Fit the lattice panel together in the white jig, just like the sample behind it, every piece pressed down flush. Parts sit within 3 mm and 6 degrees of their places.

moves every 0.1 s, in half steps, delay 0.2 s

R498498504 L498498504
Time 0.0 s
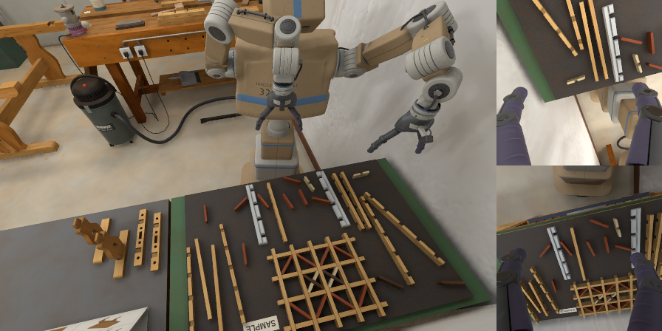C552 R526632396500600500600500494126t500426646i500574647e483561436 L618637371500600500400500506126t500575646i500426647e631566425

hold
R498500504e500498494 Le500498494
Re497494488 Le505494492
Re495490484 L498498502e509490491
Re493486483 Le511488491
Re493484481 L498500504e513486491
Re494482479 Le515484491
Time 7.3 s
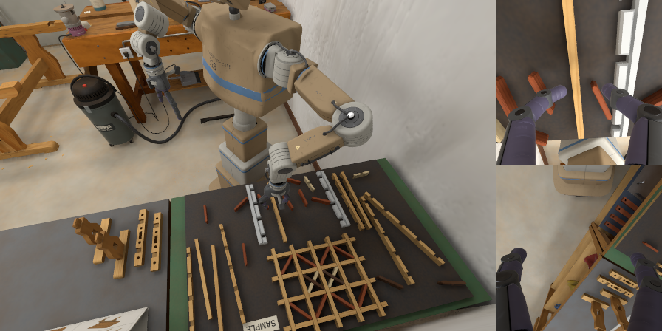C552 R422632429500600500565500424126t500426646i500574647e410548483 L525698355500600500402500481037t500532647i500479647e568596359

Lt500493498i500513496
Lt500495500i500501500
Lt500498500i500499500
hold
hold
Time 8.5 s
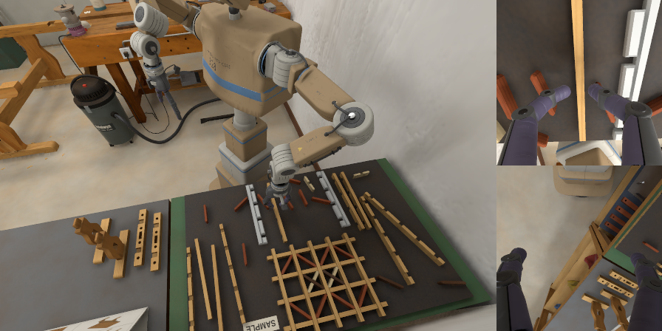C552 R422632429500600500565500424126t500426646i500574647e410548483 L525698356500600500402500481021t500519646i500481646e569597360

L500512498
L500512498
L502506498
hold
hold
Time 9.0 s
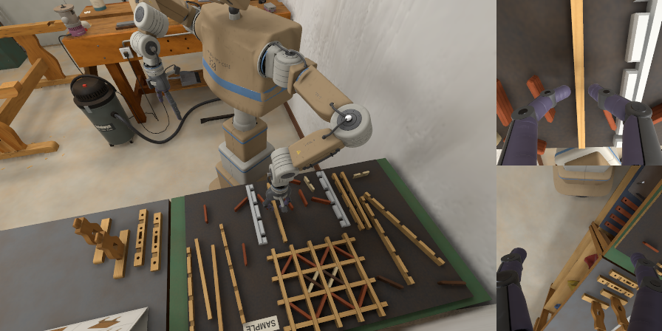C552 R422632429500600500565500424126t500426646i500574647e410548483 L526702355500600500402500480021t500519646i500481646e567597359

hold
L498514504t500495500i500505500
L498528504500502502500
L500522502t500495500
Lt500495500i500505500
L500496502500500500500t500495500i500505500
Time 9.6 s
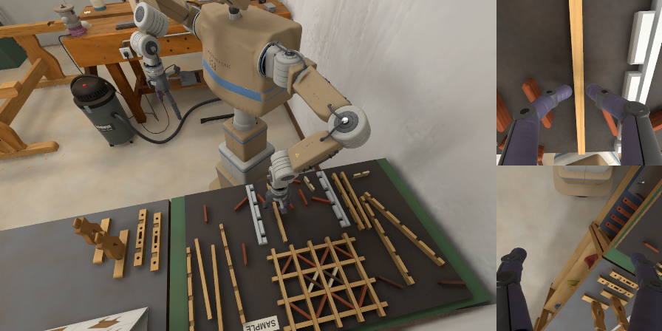C552 R422632429500600500565500424126t500426646i500574647e410548483 L525706355500600500402500481013t500515646i500485647e565598358

L500496504t500499500i500505500
Lt500489495i500516493
Lt500478488i500531482
Lt500470481i500540471
L500494502t500471482
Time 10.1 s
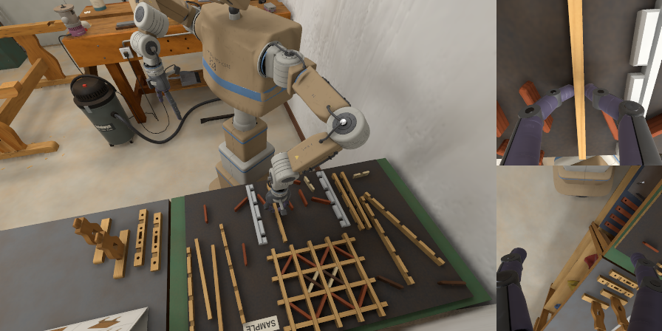C552 R422632429500600500565500424126t500426646i500574647e410548483 L525706355500600500402500481008t500513646i500488647e565598358

L500486502t500471483i500540472
L500476502
L502466504
L500458504
L488454501
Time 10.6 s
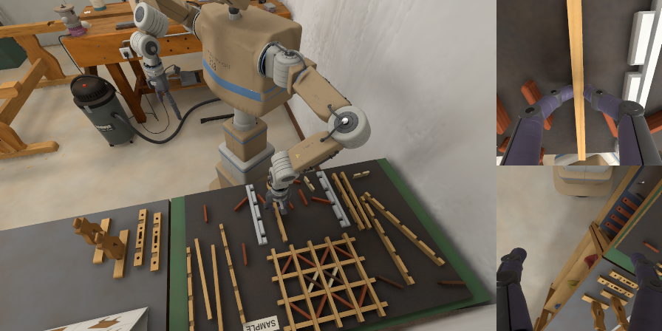C552 R422632429500600500565500424126t500426646i500574647e410548483 L525703354500600500402499481005t500510645i500489646e567597359

L470458498500498500500
L440470495500496500500e448498476
L414484493500496498500e417500463
L396492492500496498500e395502462
L390494489500494500500
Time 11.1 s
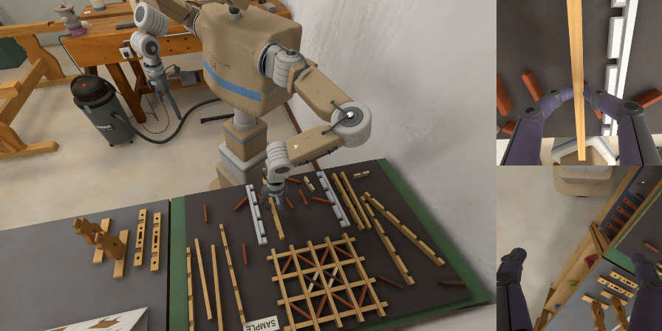C552 R422632429500600500565500424126t500426646i500574647e410548483 L516694353499600500402499479005t500510645i500489646e559596355

L387496489500494502500
L389498489500494502500
L394502490500496500500
L406508491500496500500
L428512494
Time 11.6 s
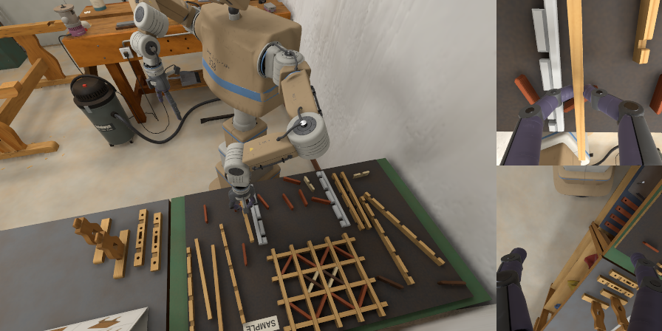C552 R422632429500600500565500424126t500426646i500574647e410548483 L489694350500600500403500474005t500510645i500489646e536597351

L456514497498498502500
L480522500
L496532502
L502534502
L502530502
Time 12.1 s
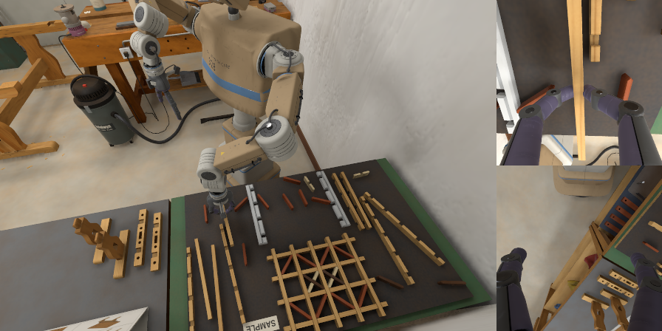C552 R422632429500600500565500424126t500426646i500574647e410548483 L473700349500600500404500472005t500510645i500489646e518602353

L500520502
L502512504
L502504504
hold
hold
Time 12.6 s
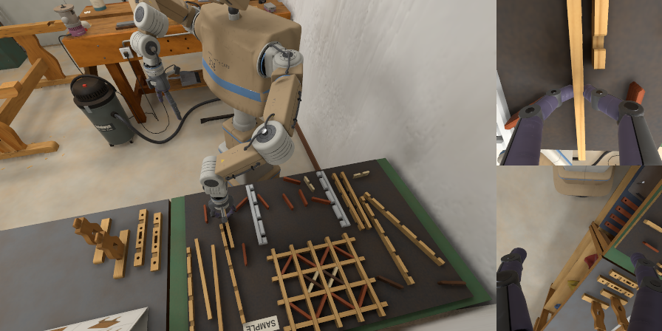C552 R422632429500600500565500424126t500426646i500574647e410548483 L473706348500600500404500472005t500510645i500489646e517605353

L500498502
hold
Lt500485493i500523488
Lt500501500i500501500
L500496502t500502500i500498500
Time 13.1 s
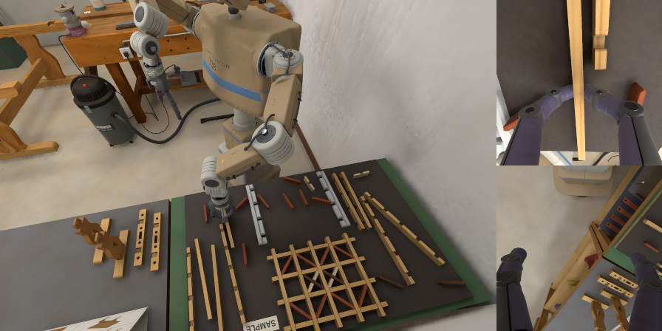C552 R422632429500600500565500424126t500426646i500574647e410548483 L473706348500600500404500472005t500510645i500489646e517605353

Lt500504500i500496500
Lt500506500i500493500
Lt500507500
Lt500504500i500496500
hold
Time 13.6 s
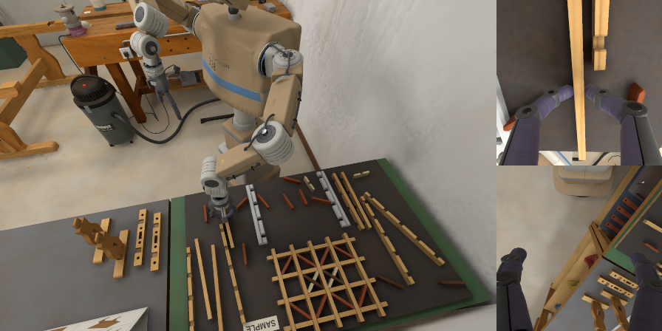C552 R422632429500600500565500424126t500426646i500574647e410548483 L473706348500600500404500472017t500517646i500483647e517605353

hold
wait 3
L502492504
L502482504
L500472502
L500466502
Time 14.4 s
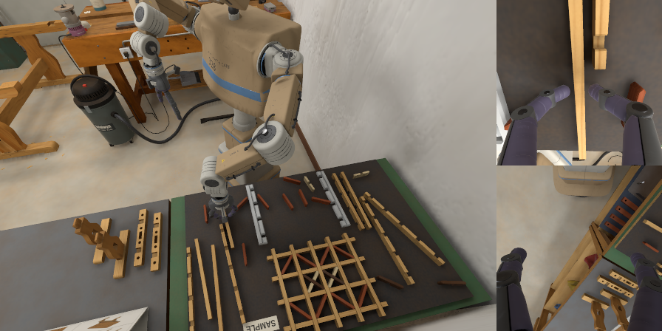C552 R422632429500600500565500424126t500426646i500574647e410548483 L473705348499600500404499472022t500520646i500481647e518604353

L502464496498500500500
L505462482496500500500
L510468455492498501500
L514482425488498503500
L520494401482498503500
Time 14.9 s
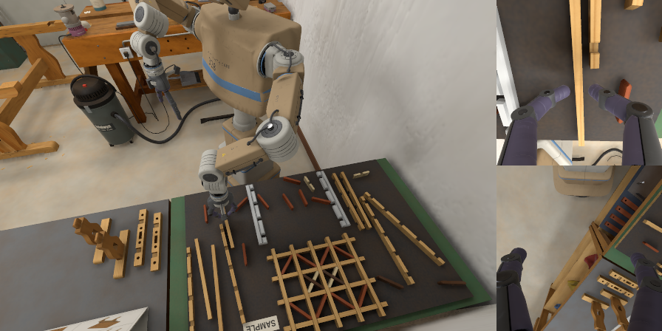C552 R422632429500600500565500424126t500426646i500574647e410548483 L474697345499600498404498472022t500520646i500481647e520600352

L521496385478498504500
L521500385477498506500
L521510391480498504500
L517516413482500503500
L511514441486500503500
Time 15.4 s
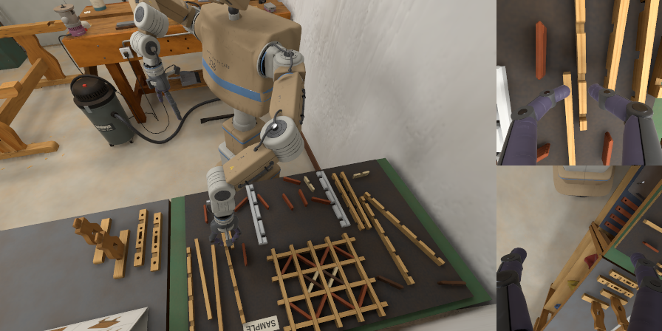C552 R422632429500600500565500424126t500426646i500574647e410548483 L478697316495598482405490471022t500520646i500481647e523600352

L506510468
L503502490496500502500
L500498502
hold
hold
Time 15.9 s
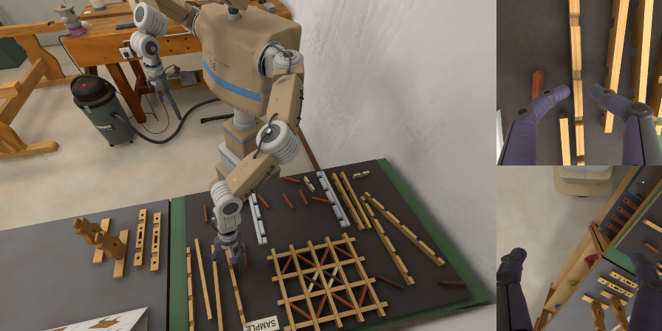C552 R422632429500600500565500424126t500426646i500574647e410548483 L480700304494597475405487472022t500520646i500481647e520603353

hold
hold
L502496506
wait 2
L502496504
hold
L502500504t500496500i500505500
L502518504
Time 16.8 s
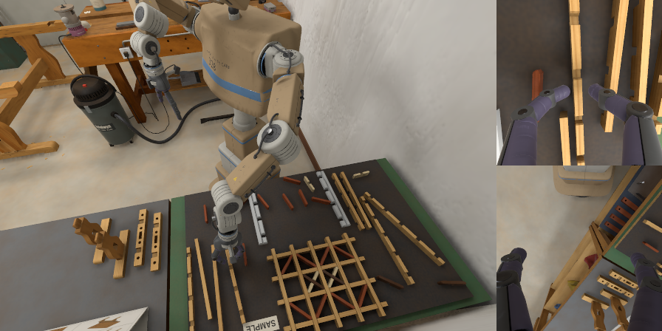C552 R422632429500600500565500424126t500426646i500574647e410548483 L480700305494596474405486472022t500520646i500481647e521603352

L502536506t500496500i500505500
L500526504t500496500i500505500
Lt500496500i500505500
Lt500496500i500505500
Lt500496498i500508497
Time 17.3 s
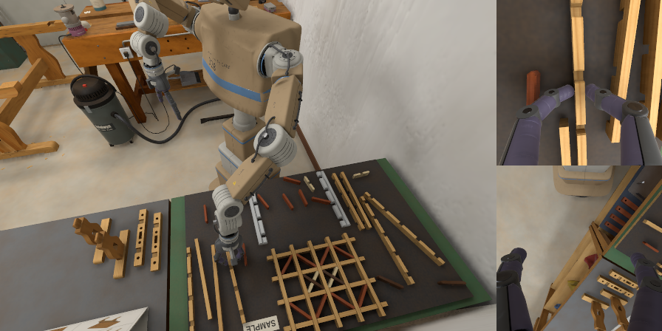C552 R422632429500600500565500424126t500426646i500574647e410548483 L480706305494597475405486472010t500514646i500487647e519607354

Lt500485492i500524487
Lt500475485i500537475
Lt500473484i500540472
hold
L502486504
